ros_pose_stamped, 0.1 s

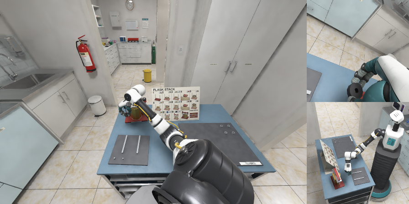R 527 -352 1038, -1 0 -100, 90 43 -1, 22, tips 16 28 124, 24 65 125, 6 66 125, -10 43 56, -22 42 51. Base. Head -51 38. Camera 47 -72 1558, 50 -61 -62, -77 -63 0
pose: {position: {x: 0.5270, y: -0.3522, z: 1.0379}, orientation: {x: -0.534, y: -0.845, z: 0.002, w: 0.007}}
gripper: {position: 0.0221}
thumb: {thumb_x: 0.0159, thumb_y: 0.0285, thumb_z: 0.1243}
index: {index_x: 0.0236, index_y: 0.0651, index_z: 0.1250}
middle: {middle_x: 0.0060, middle_y: 0.0660, middle_z: 0.1255}
ring: {ring_x: -0.0102, ring_y: 0.0432, ring_z: 0.0557}
little: {little_x: -0.0222, little_y: 0.0423, little_z: 0.0508}
base: {forward: 0.0000, left: 0.0000, turn_left: 0.000}
head: {pan: -0.883, tilt: 0.663}

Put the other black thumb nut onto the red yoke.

pose: {position: {x: 0.5682, y: -0.3751, z: 1.0618}, orientation: {x: -0.535, y: -0.845, z: 0.003, w: 0.004}}
gripper: {position: 0.0071}
thumb: {thumb_x: 0.0179, thumb_y: 0.0589, thumb_z: 0.1124}
index: {index_x: 0.0215, index_y: 0.0514, index_z: 0.1201}
middle: {middle_x: 0.0056, middle_y: 0.0508, middle_z: 0.1193}
ring: {ring_x: -0.0106, ring_y: 0.0428, ring_z: 0.0554}
little: {little_x: -0.0219, little_y: 0.0423, little_z: 0.0507}
base: {forward: 0.0001, left: 0.0001, turn_left: 0.000}
